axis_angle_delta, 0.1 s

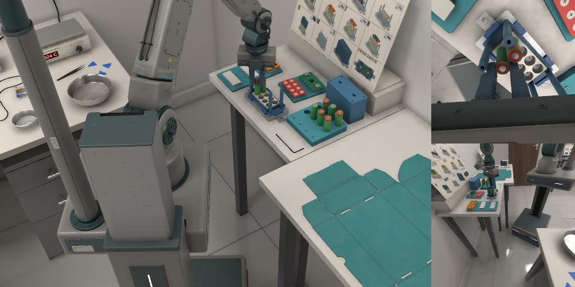R 456 -267 881, -1 0 -100, -16 -99 0, 17. Base. Camera -835 -232 1899, 71 6 -70, 2 -100 -6

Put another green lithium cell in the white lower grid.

position: 0.0 0.0 -0.1; rotation: -0.91 0.41 0.00 0.5; gripper: 3.2
base: 0.0 0.0 0.0
